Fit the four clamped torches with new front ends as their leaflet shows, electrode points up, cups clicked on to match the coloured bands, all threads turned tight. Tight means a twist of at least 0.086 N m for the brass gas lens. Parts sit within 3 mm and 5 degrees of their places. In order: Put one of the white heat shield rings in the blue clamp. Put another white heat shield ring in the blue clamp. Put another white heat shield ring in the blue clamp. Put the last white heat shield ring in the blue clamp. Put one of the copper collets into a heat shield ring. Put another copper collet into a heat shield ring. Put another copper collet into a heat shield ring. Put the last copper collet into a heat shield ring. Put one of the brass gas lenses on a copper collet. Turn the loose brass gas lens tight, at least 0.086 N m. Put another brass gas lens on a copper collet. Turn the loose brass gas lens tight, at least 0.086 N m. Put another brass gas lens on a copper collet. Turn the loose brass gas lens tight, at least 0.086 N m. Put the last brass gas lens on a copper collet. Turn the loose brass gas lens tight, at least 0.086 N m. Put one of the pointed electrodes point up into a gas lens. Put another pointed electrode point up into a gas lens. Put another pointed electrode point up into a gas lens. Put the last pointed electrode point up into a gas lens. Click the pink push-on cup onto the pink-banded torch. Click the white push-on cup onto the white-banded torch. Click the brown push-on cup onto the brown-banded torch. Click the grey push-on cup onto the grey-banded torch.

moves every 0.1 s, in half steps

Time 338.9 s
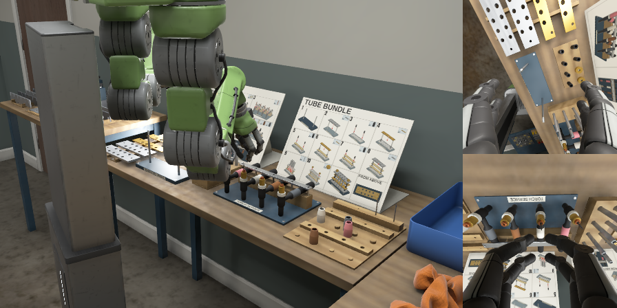C521 R516633591523594526428498570016t518484647i518516646m482516646r482485646e491605505 L439620666500600500592500540126t518574647i518426647m482426647r482574647e438583593

R565452476
R599480463
R618498454
R623504454498502499500
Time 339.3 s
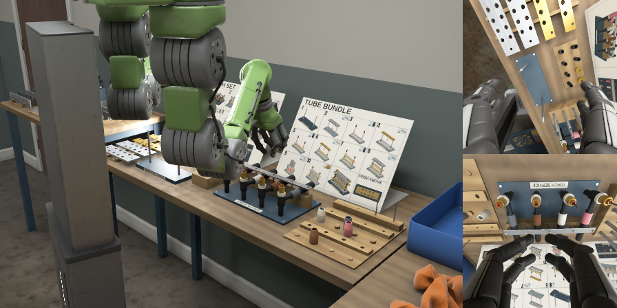C521 R537627583522594526428498570016t518484647i518516646m482516646r482485646e498603503 L439619666500600500592500540126t518574647i518426647m482426647r482574647e438583593

R623506454
R622506456
R623506454
R623504454
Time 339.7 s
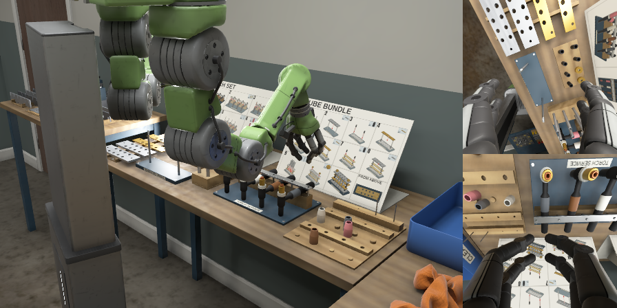C521 R563629575522594525429499570016t518484647i518516646m482516646r482485646e508602502 L439620666500600500592500540126t518574647i518426647m482426647r482574647e438583593

R621506453499500497500
R623506454
R623506454
R621506453
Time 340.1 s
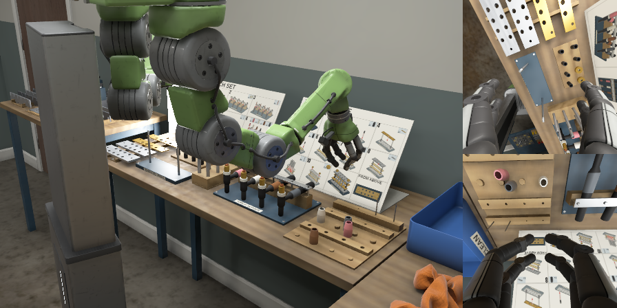C521 R588630566523594524428499570016t518484647i518516646m482516646r482485646e520599501 L439619666500600500592500540126t518574647i518426647m482426647r482574647e438583593

R617512456
R608522459
R581542469
R555558477
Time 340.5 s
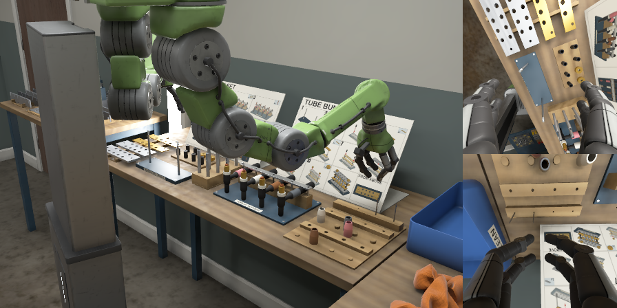C521 R608637559523594524428499570016t518484647i518516646m482516646r482485646e532595500 L439619666500600500592500540126t518574647i518426647m482426647r482574647e438583593

R526560488
R510548494
R498532499
R498514499
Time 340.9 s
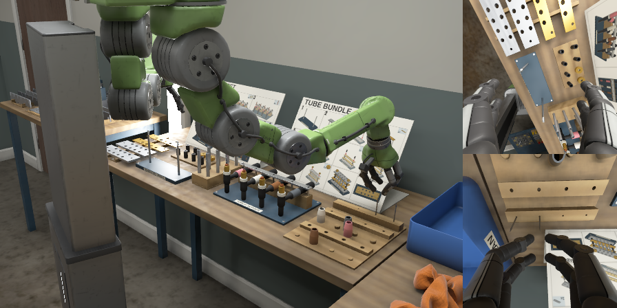C521 R611646558523594524429500570016t518484647i518516646m482516646r482485646e533596499 L439619666500600500592500540126t518574647i518426647m482426647r482574647e438583593

R497504498501500498500
hold
hold
hold
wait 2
